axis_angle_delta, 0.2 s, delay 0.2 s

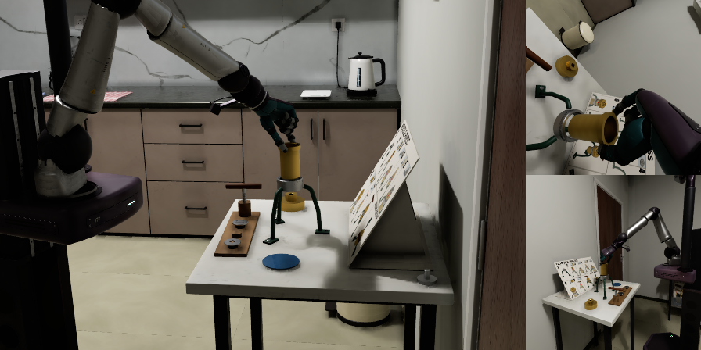R 411 427 240, 52 2 -85, -4 100 0, 34, tips 16 13 124, 16 79 125, 6 45 62, -10 43 56, -22 42 51. Base. Camera 1043 -1085 630, -41 87 -28, 91 42 -3

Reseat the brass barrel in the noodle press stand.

position: -0.1 0.0 -3.6; gripper: 1.9; thumb: 0.0 2.3 -0.4; index: 0.2 -2.2 -0.4; middle: 0.0 0.0 0.0; ring: 0.0 0.0 0.0; little: 0.0 0.0 0.0
base: 0.0 0.0 0.0
